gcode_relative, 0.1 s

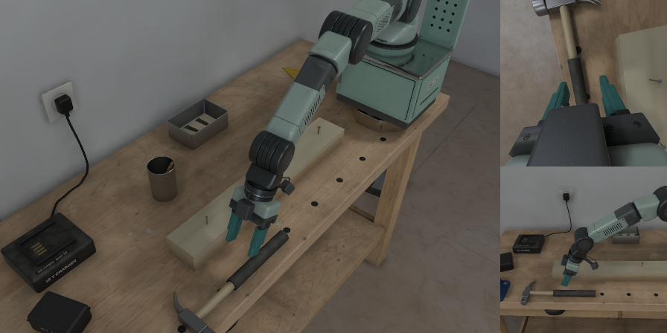R 749 61 972, 40 0 -92, -1 -100 0, 54. Camera 1288 535 1840, -57 -48 -67, -65 76 1

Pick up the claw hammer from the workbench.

G91 G1 X4.2 Y5.6 Z-4.3 A-0.1 B-0.7 C0.0 S53.5
